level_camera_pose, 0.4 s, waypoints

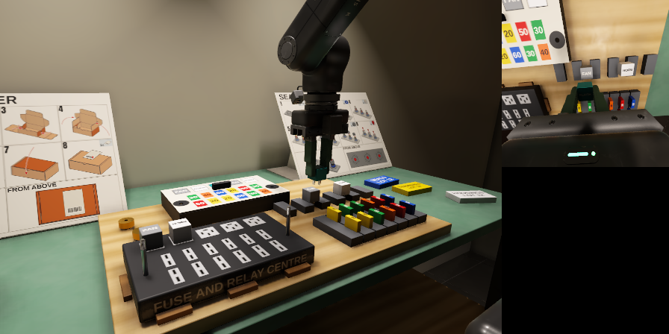R 138 157 595, 0 100 0, 87 0 49, 27. Camera 270, 0 25 97, 100 0 0
R534539399500600500587500549027

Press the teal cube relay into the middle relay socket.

R502539374500600500587500549000
